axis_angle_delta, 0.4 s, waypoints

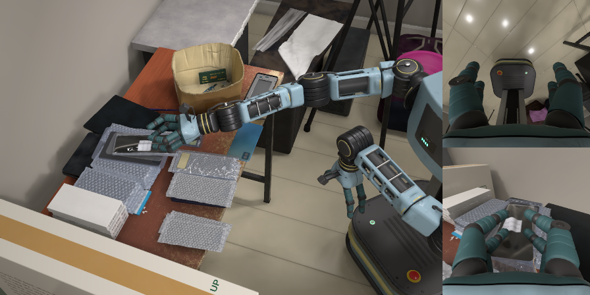R 834 -370 94, 94 -29 -17, -30 -95 0, 24, tips 19 -20 131, 19 20 131, -19 20 131, -19 -21 132. L 410 -28 -20, 0 0 -100, 0 -100 0, 112, tips 19 66 131, 19 -66 131, -19 -66 131, -19 66 131. Camera 990 575 1127, -23 -61 -76, -91 41 -5

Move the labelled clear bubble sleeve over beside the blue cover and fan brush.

right position: -1.7 -0.4 -0.1; rotation: -0.03 0.06 1.00 7.1; gripper: 2.4; thumb: 0.0 0.0 0.0; index: 0.0 0.0 0.0; middle: 0.0 0.0 0.0; ring: 0.0 0.1 -0.1
left position: 0.0 0.0 0.0
